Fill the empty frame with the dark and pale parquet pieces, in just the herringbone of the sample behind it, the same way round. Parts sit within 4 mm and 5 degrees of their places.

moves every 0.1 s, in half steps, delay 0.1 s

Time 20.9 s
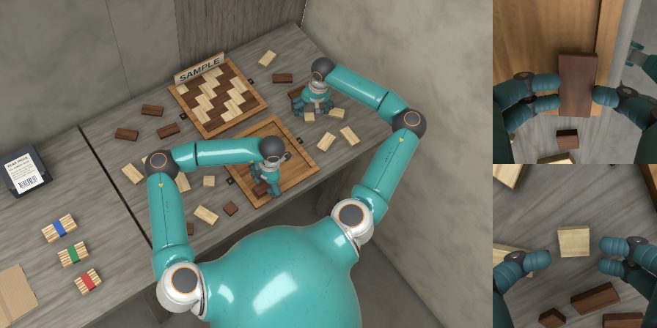C561 R574845489501600499400500496043t500469630i512530631m488529631e629783440 L533844419500600499556500417028t500524630i512479631m488479631e460794408

L499500502501500498500
hold
L500502500
L499510502502500501500
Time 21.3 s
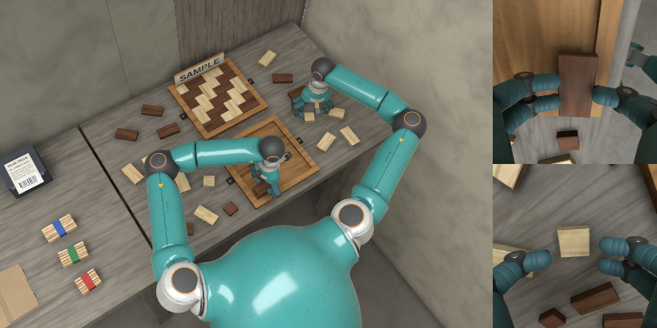C561 R574845489500600499400500496043t500469630i512530631m488529631e629783440 L533844420501600500556500417028t500524630i512479631m488479631e460794408

R500502500 L496518502
R500512500 L497524501
R500522500502498501500t500503500i500497500m500498500 L498524499499500502500
R503524499t500503499i500498499m500498499 L499516497
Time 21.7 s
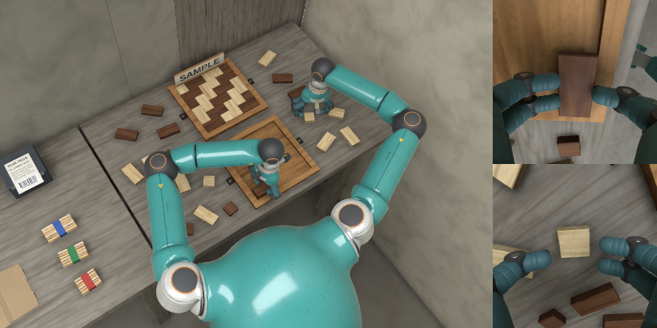C561 R574847489500600499400500496043t500469630i512530631m488529631e629784440 L533849420500600500556500417028t500524630i512479631m488479631e459797408

R503520499t500504500i500497500m500497500 L499506494
R500516500t500504500i500495500m500495500 L498502492
R500510500 Lt500496498i500504498m500504498
R500504500t500503500i500495500m500495500 Lt500499499i500502499m500502499
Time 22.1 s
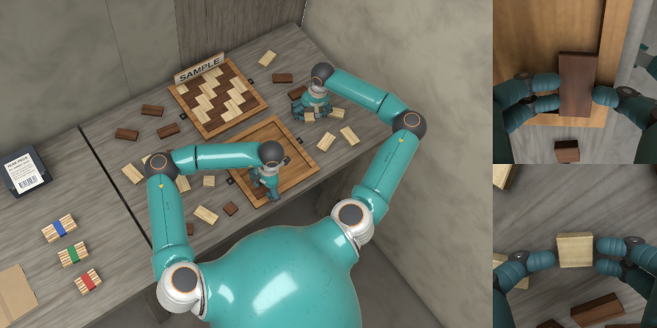C561 R574851489500600500400500495033t500474629i512525631m488525631e629785440 L533850419499600500556501417028t500524630i512479631m488479631e459797408

Ri500495500m500495500 L500502500t500501500i500499500m500499500
Rt500502500i500495500m500495500 Lt500502500i500498500m500498500
Rt500498500i500499500m500499500 Lt500504500i500496500m500496500
Rt500501499 Li500494500m500494500
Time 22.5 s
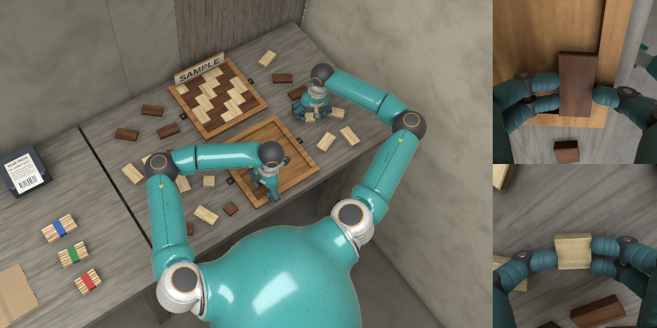C561 R574851489500600500400500495029t500475630i512521631m488521631e629785440 L533850419499600500556501417031t500525630i512478631m488478631e459797408

Rt500502498i500499499m500499499 Lt500502500i500496500m500496500
hold
Rt500504499i500497499m500497499
R500492500 L497494501500504500500t500503500i500496499m500496499
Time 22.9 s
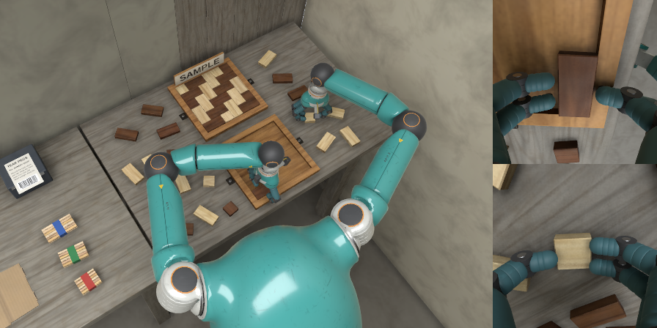C561 R574851489500600500400500495029t500475629i512521630m488521630e629785440 L533850419499600500556500417038t500528630i512473631m488473631e459797408

R500478500i500496499m500496499 L496486499500512500500
R494464494501506498500t500505499i500495499m500495499 L489478495500522500500
R491458482501516498500t500506498 L477476487500530500500i500499500m500499500
R482462466500526500500i500495498m500495498e502478494 L462478482500534500500
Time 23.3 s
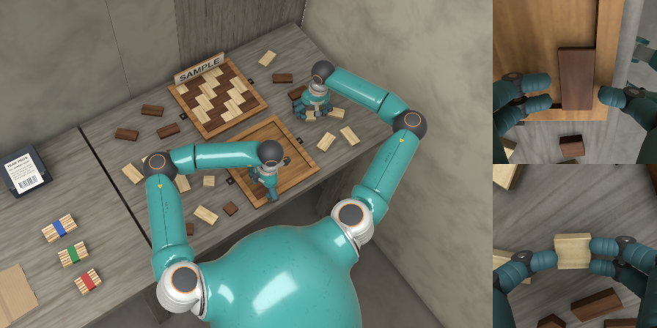C561 R573846488501600500400501499028t500475630i512521631m488521631e630783439 L531847418499600500546500411044t500531630i512470630m488470630e456795408

R474472449500534500500 L449484476500538500500
R466484432500536500500 L440492472500538500500
R460494416500536500500 L438498471499538502500
R456500408497538501500 L439500469497536501500
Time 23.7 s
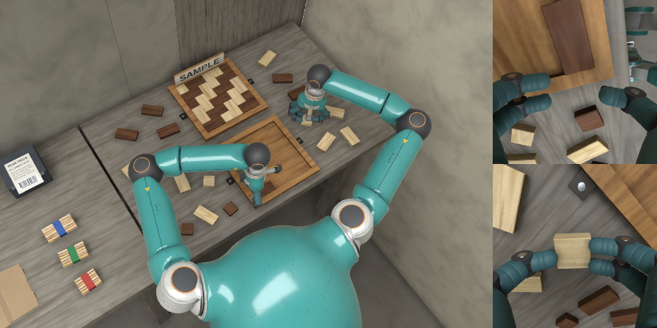C561 R567841475501600501403501523028t500475630i512521631m488520631e631780437 L519844413500600501519501402044t500531630i512470630m488470630e444795403

R454500407497538501500 L441500470498536499500e441500470
R452500406500536500500 L438500471500538500500e437496465
R452500406500538500500 L438500471499538502500
R454500407499538502500 L438502471499536502500
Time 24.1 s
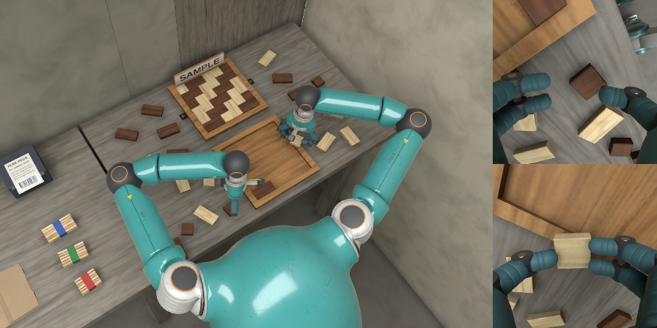C561 R557841455501600501413501549028t500475630i512521631m488520631e628779439 L506844406500600500491500400044t500531630i512470630m488470630e431795396

R454502407499538502500e463490519 L440502472500536500500
R458506412497538501500e455486520 L444504472500538500500
R463510422497538501500e454496522 L451506477499538502500
R472512441499534502500e459502518 L462508482497534501500
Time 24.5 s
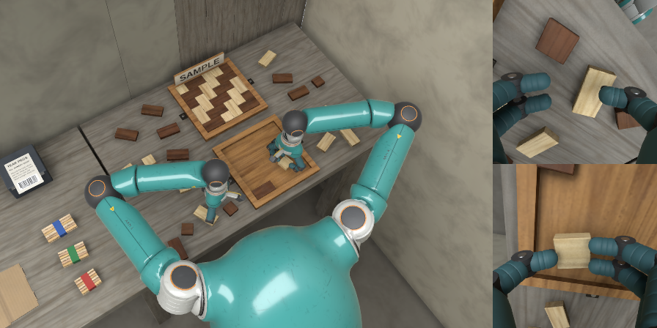C561 R548842435501600501430500571028t500475630i512521631m488520631e620777443 L494844400501600501463501407044t500531630i512470630m488470630e419797386

R481514461500528500500e468500515 L474510488497528501500
R488510478498518499500 L486508493500518500500
R495504489497508501500
hold
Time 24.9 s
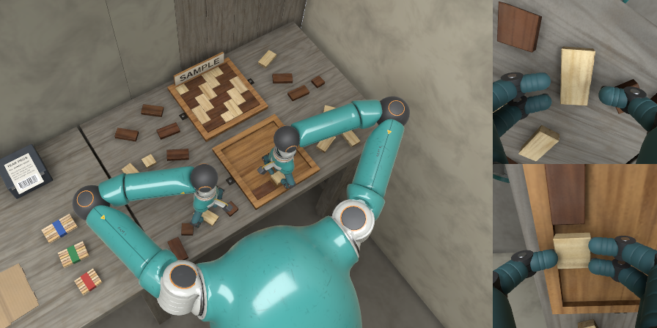C561 R544844427502600501443501582028t500475630i512521631m488520631e615777445 L489846397501600500447500415044t500531630i512470630m488470630e416798382

hold
hold
R499508502502500501500t500507496
R501516503 L500502500
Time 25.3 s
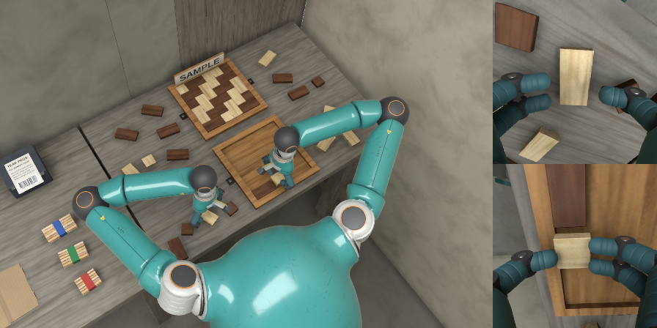C561 R544844427501600500444500583028t500475630i512521631m488520631e615777445 L489846397501600500448500415044t500531630i512470630m488470630e416798382

R502522501 L500510500499500502500
R501522498 L500520500t500497500i500503500m500503500
R498516496 L500524500i500502500m500502500
R497508493 L500520500t500496500i500503500m500503500
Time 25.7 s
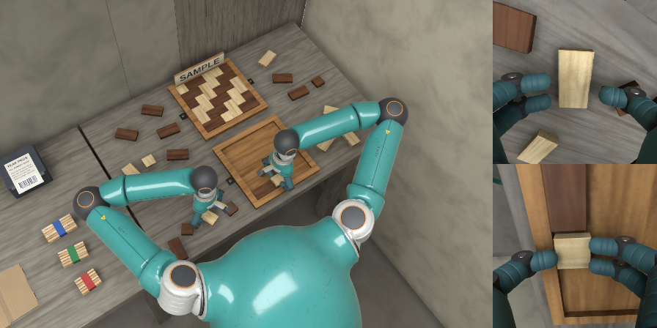C561 R544849427501600501444500583028t500475630i512521631m488521631e615779446 L489849397500600499448499415042t500530630i512471630m488471630e416800383

R498504492 L500514500t500495500i500505500m500505500
Rt500505498i500496499m500496499 L500510500
Rt500502500i500499500m500499500 Li500505500m500505500
R500500500t500499500i500501500m500501500 Lt500498500i500505500m500505500
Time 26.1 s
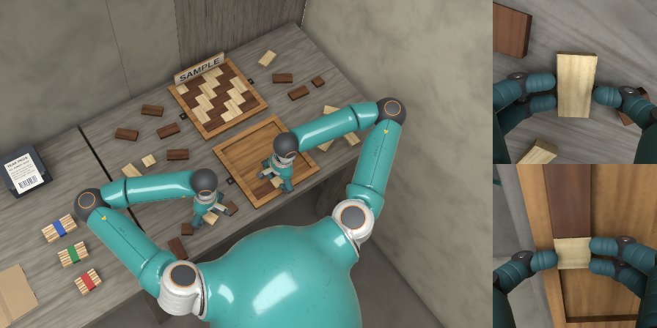C561 R544849426501600501444500583028t500476630i512521631m488521631e614780446 L489852397500600499448499415032t500525630i512476630m488476630e416802383

R499500502t500497500i500502500m500502500 Lt500498500i500505500m500505500
Rt500496500i500504500m500504500 Lt500501500i500501500m500501500
Ri500505500m500505500 Lt500499498i500501499m500501499
hold
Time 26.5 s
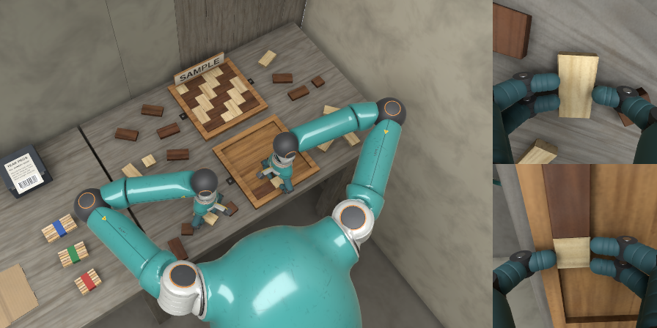C561 R544849426501600501444500583035t500472630i512524631m488524631e614780446 L489852397500600499448499415030t500525630i512479630m488479630e416802383

Lt500496498i500503499m500503499
Rt500500499
R502496501500498500500t500497500i500504500m500504500 L500492500
R505486503500496500500t500497500 L500478500
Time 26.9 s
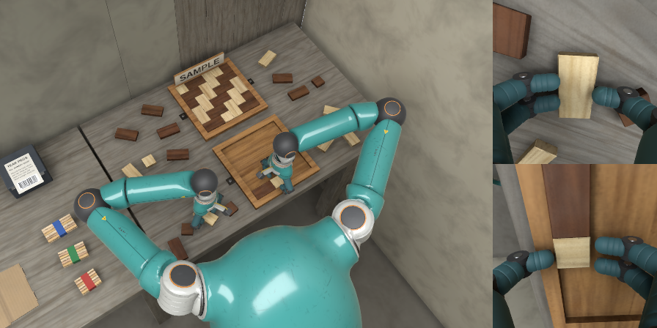C561 R544849426501600501444500583037t500472629i512526631m488526631e614780446 L489852397500600499448499415029t500525629i512479630m488479630e416801383

R515480510500494500500 L506464506500504500500t500496499i500503499m500503499
R529476522500490500500 L514458512500508500500t500495499i500504499m500504499
R543476536500488500500 L524464521500512500500
R560478547500486500500 L535474531500516500500
